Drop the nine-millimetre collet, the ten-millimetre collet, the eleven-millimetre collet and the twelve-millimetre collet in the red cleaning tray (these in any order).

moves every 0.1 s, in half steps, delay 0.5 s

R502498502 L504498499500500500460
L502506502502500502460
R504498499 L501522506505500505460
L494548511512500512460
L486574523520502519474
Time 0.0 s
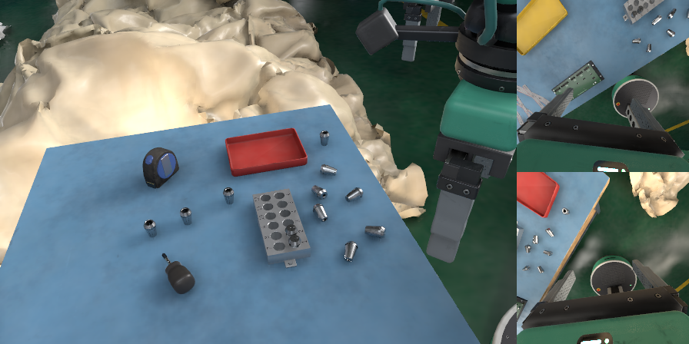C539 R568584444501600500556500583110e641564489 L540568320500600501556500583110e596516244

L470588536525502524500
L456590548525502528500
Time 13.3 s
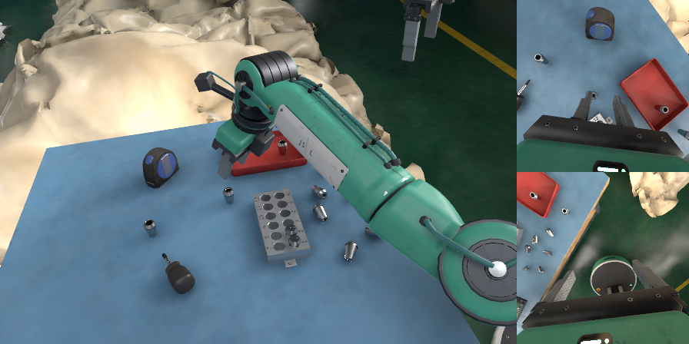C539 R568585444501600500556500583110e641564489 L477617402465590525557499582039e554592319

L502522502
L504538501
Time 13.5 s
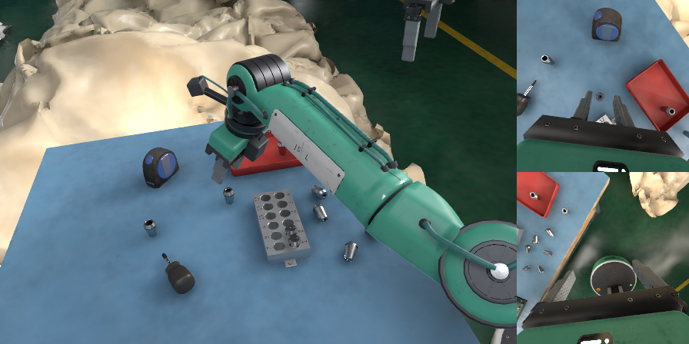C539 R568585444501600500556500583110e641564489 L475617400466591524556500583039e554591319

L504546499
L502544500
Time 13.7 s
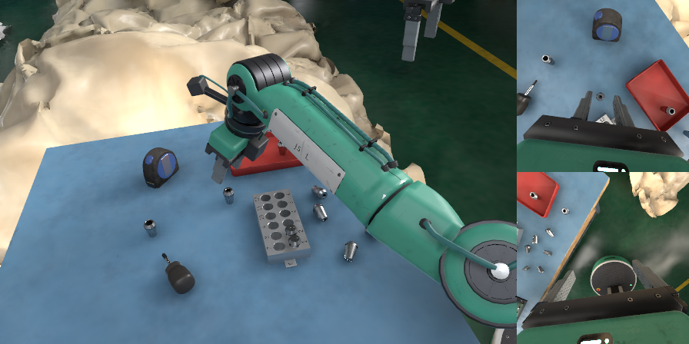C539 R568584444501600500556500583110e641564489 L475617400465591524556500583039e554591319

L502536500500500500488
L502522502
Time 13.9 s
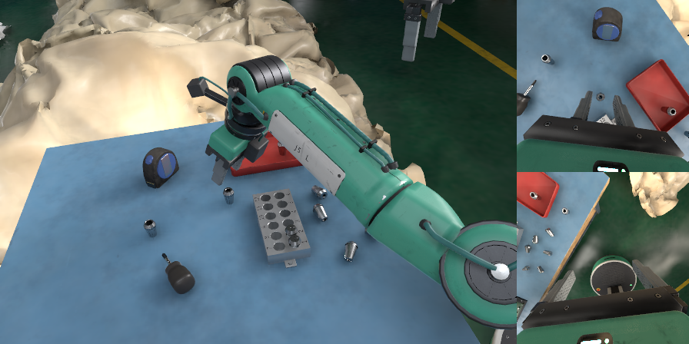C539 R568584444501600500556500583110e641564489 L475619400465591524556500583039e554591319

L504514501
hold
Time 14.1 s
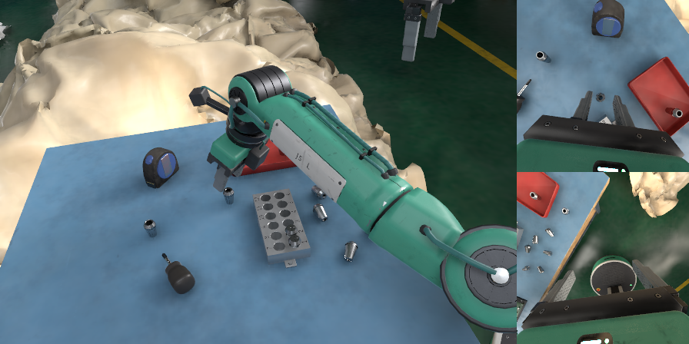C539 R568585444501600500556500583110e641564489 L475623400465591524556500583039e555593319

hold
L502496500500500502472
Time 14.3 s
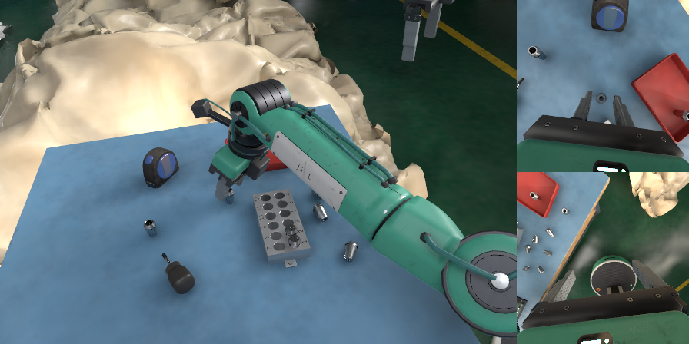C539 R568584444501600500556500583110e641564489 L475627400465591524556500583039e556595319

hold
hold
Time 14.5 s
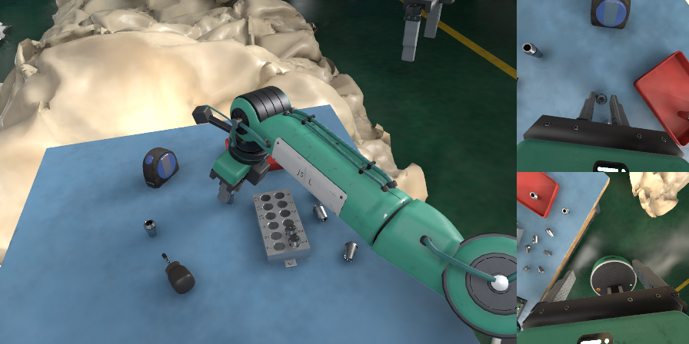C539 R568584444501600500556500583110e641564489 L475630400465591524556500583027e556596319

hold
hold
